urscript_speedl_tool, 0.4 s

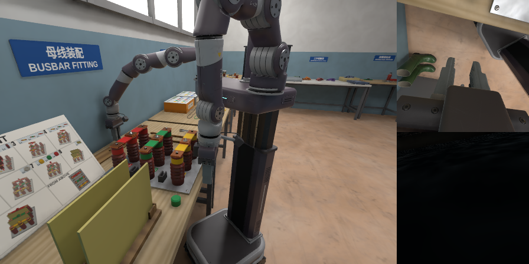R -475 460 990, -1 100 0, 23 1 97, 16. L 36 368 499, 0 100 0, 22 0 98, 27. Base. Camera 1351, 0 39 92, 100 -1 0

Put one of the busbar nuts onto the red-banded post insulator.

speedl(in_tool([-0.043, -0.035, -0.239, 0.00, -0.01, -0.04]), a=5) # right
rq_move(231) # right
speedl(in_tool([0.000, 0.000, 0.000, 0.00, 0.00, 0.00]), a=5) # left
rq_move(182) # left
set_base([0.000, 0.000, 0.000])
